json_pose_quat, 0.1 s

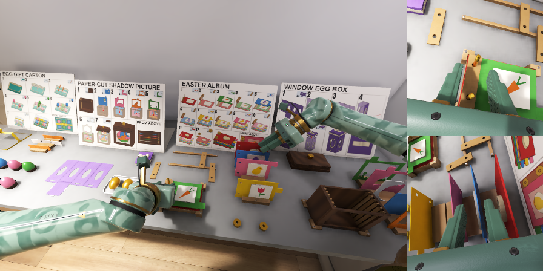R 481 -394 116, 25 68 -69, 86 -48 -17, 26. L 487 -26 68, 61 -35 -71, -49 -87 0, 34. Base. Head -22 39. Camera 178 -32 507, 72 -29 -63, -38 -93 0
{"right": {"position": [0.481, -0.394, 0.116], "rotation": [0.260, -0.810, -0.436, -0.292], "gripper": 0.026}, "left": {"position": [0.487, -0.026, 0.068], "rotation": [0.098, 0.894, -0.236, 0.368], "gripper": 0.034}, "base": [0.000, 0.000, 0.000], "head": [-0.388, 0.680]}

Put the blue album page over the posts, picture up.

{"right": {"position": [0.471, -0.401, 0.089], "rotation": [0.261, -0.811, -0.436, -0.290], "gripper": 0.024}, "left": {"position": [0.483, -0.035, 0.110], "rotation": [0.102, 0.889, -0.243, 0.375], "gripper": 0.053}, "head": [-0.387, 0.680]}
